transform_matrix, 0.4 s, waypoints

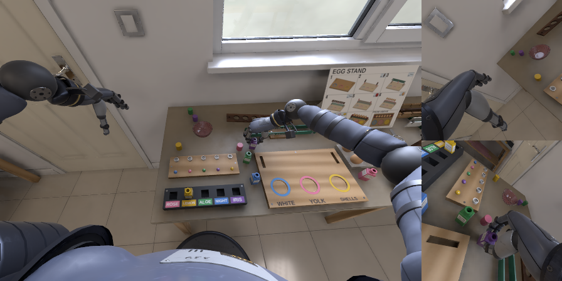R 578 -118 829, 0 0 -100, 3 100 0, 23, tips 15 27 124, 24 65 125, 6 65 125, -10 40 63, -21 39 57. L 440 379 1035, 0 0 -100, -100 0 0, 96, tips 15 12 123, 21 -106 124, 4 -106 125, -13 -107 122, -28 -104 102. Base. Head 9 53. Camera 124 12 1396, 60 9 -79, 15 -99 0
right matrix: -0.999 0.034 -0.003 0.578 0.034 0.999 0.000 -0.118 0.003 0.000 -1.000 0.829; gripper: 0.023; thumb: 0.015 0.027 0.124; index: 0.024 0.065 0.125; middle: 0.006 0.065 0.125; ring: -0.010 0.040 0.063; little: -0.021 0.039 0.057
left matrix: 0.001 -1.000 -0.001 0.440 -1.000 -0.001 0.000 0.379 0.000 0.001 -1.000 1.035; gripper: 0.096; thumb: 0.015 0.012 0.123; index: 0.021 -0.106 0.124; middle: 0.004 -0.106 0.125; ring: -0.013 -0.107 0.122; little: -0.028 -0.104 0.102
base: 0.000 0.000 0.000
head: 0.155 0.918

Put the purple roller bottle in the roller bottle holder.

right matrix: -1.000 0.008 -0.001 0.574 0.008 1.000 0.001 -0.117 0.001 0.001 -1.000 0.887; gripper: 0.008; thumb: 0.017 0.049 0.118; index: 0.023 0.054 0.121; middle: 0.006 0.054 0.121; ring: -0.009 0.040 0.059; little: -0.020 0.040 0.054
